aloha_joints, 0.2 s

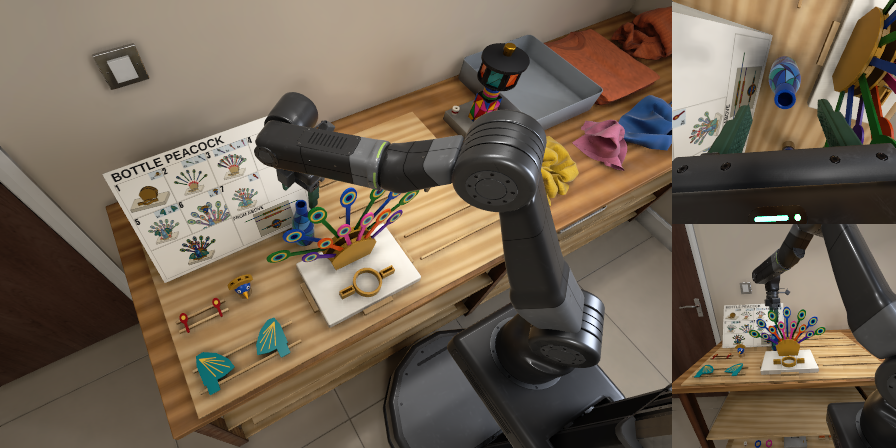R joints -38 43 59 0 79 106, 575 315 205, 0 0 -100, -93 -37 0, 70. Torso joints 377. Base. Camera 62 513 944, 46 -27 -85, -48 -88 2
[-0.656, 0.742, 1.023, 0.001, 1.373, 1.844, 0.64, 0.377, 0.000, 0.000, 0.000]

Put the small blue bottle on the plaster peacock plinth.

[-0.656, 0.761, 1.053, 0.001, 1.326, 1.854, 0.46, 0.377, 0.000, 0.000, 0.000]
